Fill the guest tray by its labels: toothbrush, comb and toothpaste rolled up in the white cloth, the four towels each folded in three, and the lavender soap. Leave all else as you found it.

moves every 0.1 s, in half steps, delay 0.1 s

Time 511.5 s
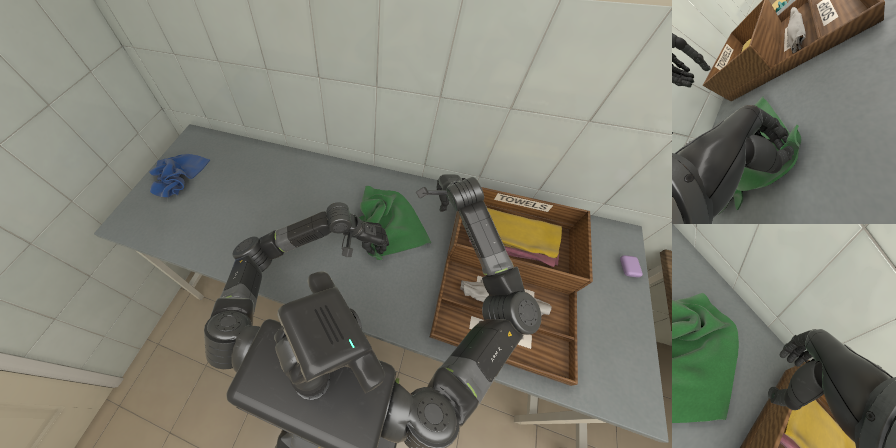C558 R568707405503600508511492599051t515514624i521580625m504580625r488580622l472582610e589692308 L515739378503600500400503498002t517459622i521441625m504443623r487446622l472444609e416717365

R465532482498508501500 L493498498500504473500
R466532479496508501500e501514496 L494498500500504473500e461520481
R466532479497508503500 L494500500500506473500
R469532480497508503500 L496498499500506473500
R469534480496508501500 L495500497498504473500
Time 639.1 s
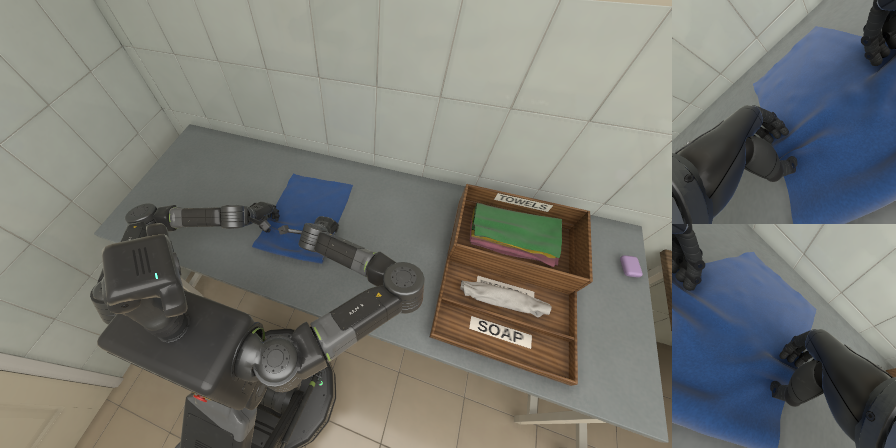C558 R469744396497600503525498597041t516523624i521577626m504580625r487578622l473579609e526681323 L421743412504600500459502409039t516476624i521423626m504421625r487423622l472421609e330703394

Rt499488501i500506500r500506500 Lt499513501i500494500m500496500r500494500l500494500
Rt499488500i500505500m500504500l500504500 Lt499513501i500494500m500496501
Rt500490500 Lt500510500i500495500m500497501
Rt500491500i500501500m500503500 Lt500509500
Li500499500m500498500
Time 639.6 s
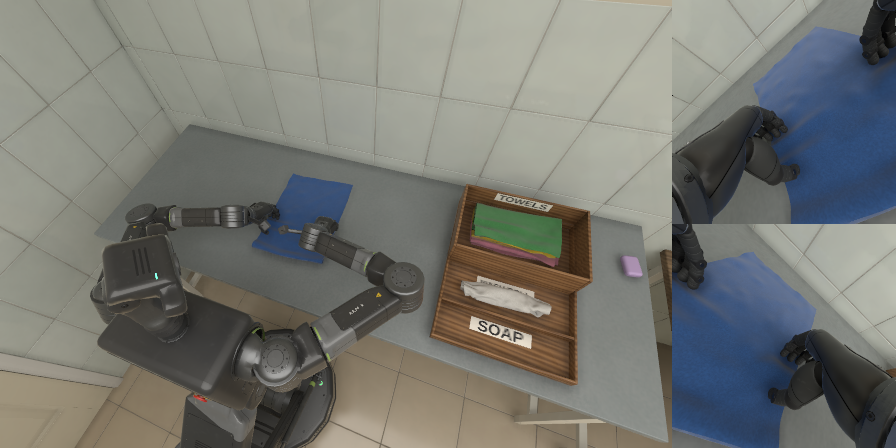C558 R469743396497600503525498597056t515512624i521583626m504583625r487583622l473585609e526681323 L421743412504600500459502409057t515488624i521417626m504417625r487417622l472415609e330703394

Rt500503500i500499500m500500501r500496500l500495500 Lt500497500i500501500m500501500r500504500l500504500
Rt500512500i500496500m500497500r500495500l500494500 Lt501488500i500504500m500502500r500505500l500505500
Rt501519498i500492499m500496499 Lt501481499i500508500m500504500
Rt501520497i500492499m500495499 Lt501480497i500509499m500505499
Rt501517497i500492499m500494499r500496500l500497500 Lt501483497i500509499m500507499r500503500l500503500
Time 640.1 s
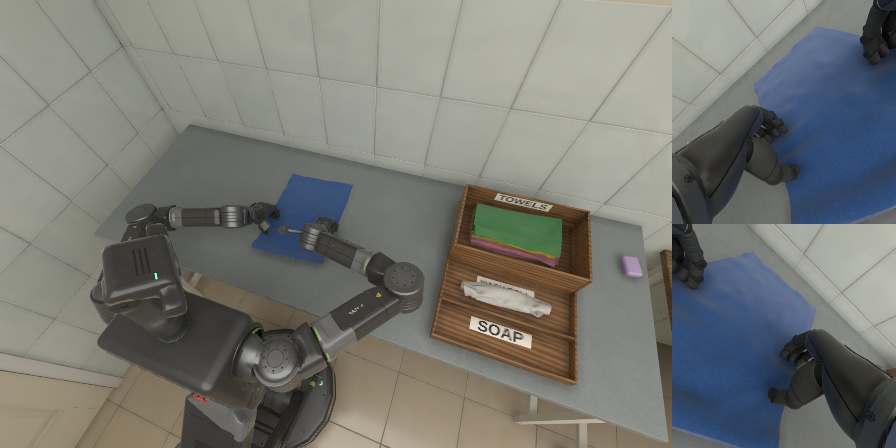C558 R469743396497600502525498597049t515516624i521580625m504581625r487579622l473580609e526681323 L421743412504600500459502409051t515484624i521419626m504418625r487421622l472419609e330703394

Rt500507500r500494500l500495500 Lt501492498m500507499r500506500l500506500
Rt500499501i500497500m500496501r500494500l500494500 Lt500500501i500503500m500505501r500506500l500506500
Rm500497501r500495500 L497502497r500505500l500505500
Rt499494501i500500501m500499501r500499500l500499500 Lt499505502i500500501m500500501r500501500l500501500
Rt499490502i500503501m500501501r500503500l500504500 Lt499509501i500497500m500498500r500497500l500497500
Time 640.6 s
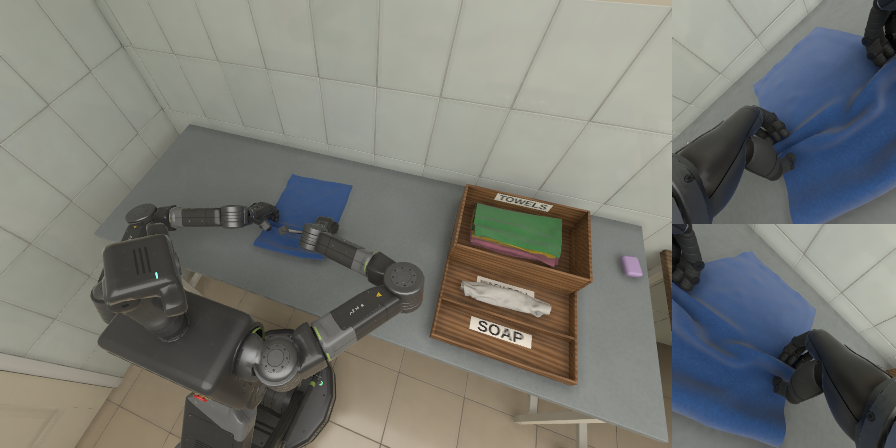C558 R469744396497600503525498597030t516529623i521573625m504575625r487572622l472574609e526681322 L421744413504600501459502409030t516471623i521427625m504426625r487428622l472426609e329703394

Rt499488502i500504501m500503501r500506500l500506500 Lt499512501i500496500m500497500r500494500l500494500
Rt499489501i500504500 Lt500512501i500496500
Rt500490501i500504500 Lt500510501i500497500m500497501
Rt500492500m500503500 Lt500508501m500497501
Rt500493500 Lt500507501
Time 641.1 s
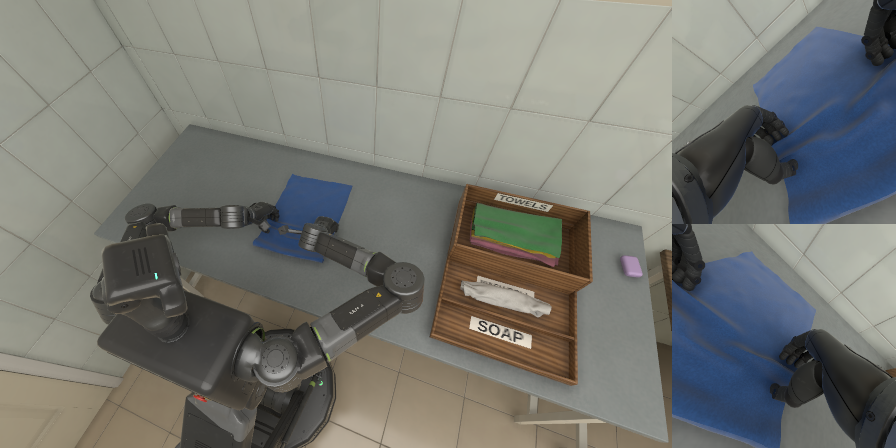C558 R469743396497600503525498597044t515518624i521577625m504576625r487578622l472579609e526681322 L421743412504600500459502409044t515482624i521423625m504424625r487422622l472421609e329703394

Rt500499500i500499500m500499500r500498500l500498500 Lt500501501i500501501m500500501r500502500l500502500
Rt500507500i500497500r500494500l500494500 Lt500494500i500502500m500501500r500505500l500505500
Rt501514499i500494499m500496500 Lt501486498i500506499m500503499
Rt501520497i500491499m500496500 Lt501480497i500508499m500505499r500504500
Rt501517497i500492499m500495500r500498500l500498500 Lt501483496i500508499m500505499r500503500l500503500
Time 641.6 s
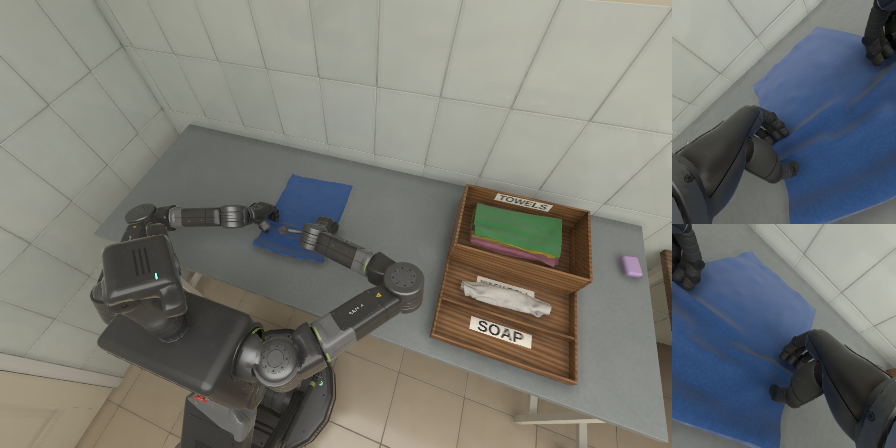C558 R469743396497600503525498597036t515523624i521574625m504575625r487572622l472574609e526681322 L421743412504600500459502409037t515477624i521426625m504425625r487427622l472425609e329703394

Ri500493499m500495499r500497500l500497500 Lt501489498i500507500m500505500r500504500l500504500
Rt500502500i500496500m500496500r500495500l500495500 Lt500498500i500504500m500504500r500505500l500505500
Rt500497501i500498500r500495500l500495500 Lt500503501i500501500l500504500
Ri500500501r500497500l500497500 Lt499504502
Rt499493502i500502501m500501501r500501500l500501500 Lt499507502i500498500m500500501r500499500l500499500
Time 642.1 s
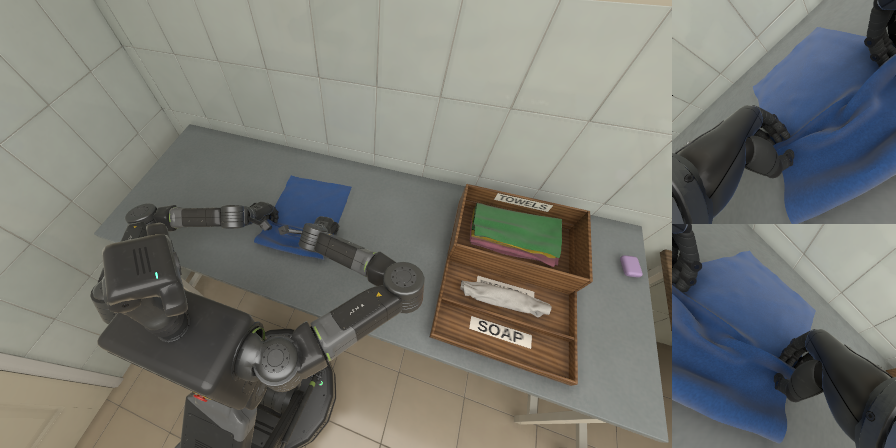C558 R469744396497600503525498597018t516534622i521567625m504569624r487567622l472569609e526681322 L421744413504600500459502409020t516466622i521432625m504431624r487433622l472431609e329703394

Rt499490502i500504501m500502501r500505500l500505500 Lt499510502i500497501m500498501r500496500l500496500
Rt499490502r500505500 Lt499510502i500497501l500495500
Rt499490502i500504500m500502501l500504500 Lt500510501i500497501m500498501r500497500
Rt500492501i500504500m500502501 Lt500508501m500498501
Rt500495501i500501500m500500501r500499500l500499500 Lt500505501i500501500m500501501r500501500l500502500
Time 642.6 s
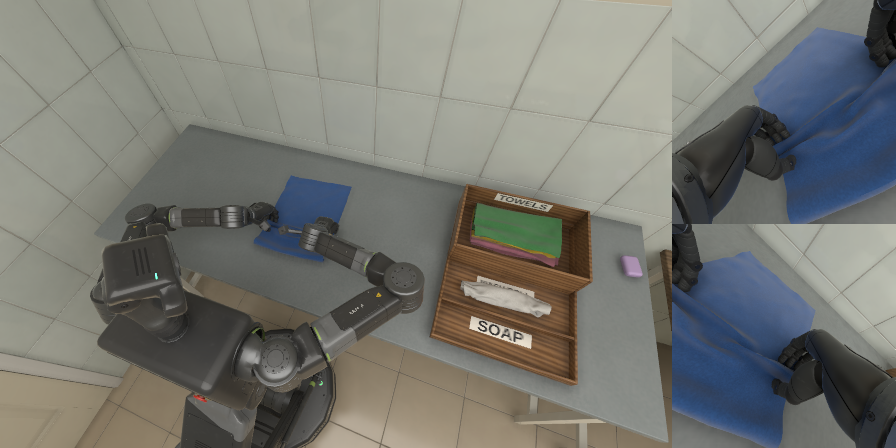C558 R469743396497600503525498597029t515526624i521570625m504570625r487571622l472573609e526681322 L421743412504600500459502409030t515474624i521430625m504430625r487429622l472426609e329703394

Lt500502501i500501500m500499501r500503500
Rt500503500i500499500r500495500l500495500 Lt500494499i500504499m500501500r500506500l500506500
Rt501509498i500496499m500499499r500495500l500495500 Lt501488498i500506499m500502499l500505500
Rt501514497i500494499m500497499
Rt501511498 Lt501493499r500502500l501502500
